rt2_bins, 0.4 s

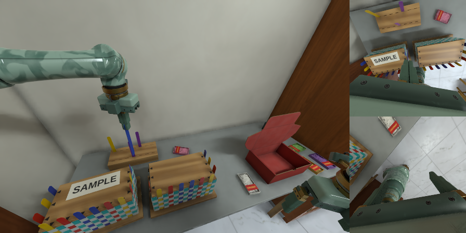R 357 -282 1037, 0 0 -100, 0 -100 0, 110. L 414 296 1148, 0 1 -100, 16 -99 -1, 0. Base. Camera 145 26 1410, 80 25 -55, 30 -95 0

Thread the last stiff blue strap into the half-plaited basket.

0 128 128 128 128 128 128 0 121 86 113 128 128 183 255 128 128 128
